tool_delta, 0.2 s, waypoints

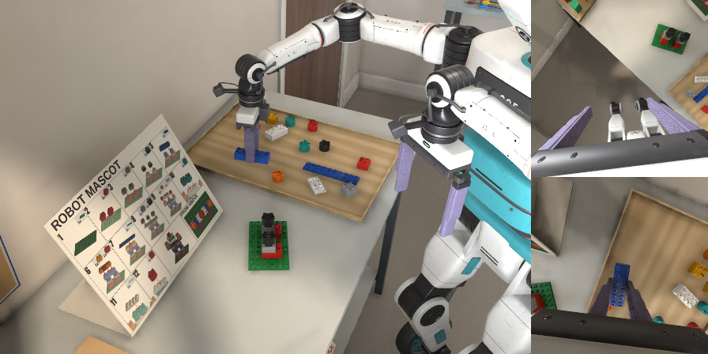R -39 933 1263, 0 100 0, 24 0 97, 31. L 297 724 811, 0 100 0, -42 0 91, 128. Base. Camera 1001, 0 63 78, 100 0 0

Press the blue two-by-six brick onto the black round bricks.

R490476473500499517469 L500500500 B500500500
